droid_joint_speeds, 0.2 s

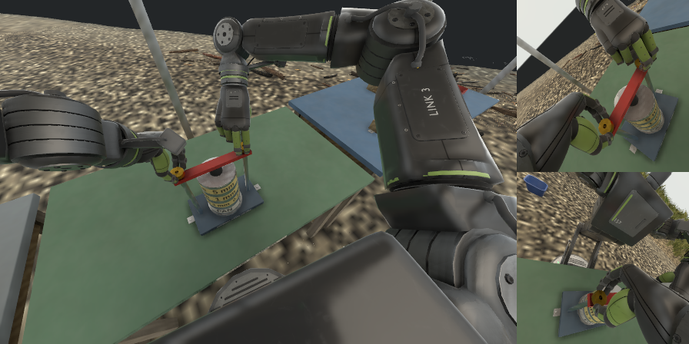R joints 114 27 -112 81 148 -97 -110, 418 -120 978, 0 0 -100, -92 39 0, 23, tips 15 28 123, 24 67 125, 6 66 125, -10 40 59, -21 39 53. L joints 137 32 -121 130 80 -52 80, 390 54 978, 0 0 -100, -92 38 0, 24, tips 16 -27 124, 24 -66 125, 6 -66 125, -9 -40 59, -21 -40 53. Torso joints 330. Base. Head -22 52. Camera 92 -29 1291, 57 -23 -79, -38 -93 0

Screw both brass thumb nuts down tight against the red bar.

[-0.17, 0.55, 0.38, 0.42, -0.21, 0.69, 1.38, 0.91, -0.005, -0.042, 0.016, 0.003, 0.018, 0.006, -0.001, 0.015, 0.010, 0.000, 0.002, -0.006, -0.002, 0.006, -0.005, -0.26, 0.48, 0.05, -0.20, 0.64, 0.67, -2.27, 0.91, -0.001, 0.008, 0.003, 0.000, 0.000, 0.000, 0.000, 0.000, 0.000, 0.000, -0.004, -0.006, 0.000, 0.000, 0.000, 0.001, 0.000, 0.000, 0.00, 0.00, 0.00]
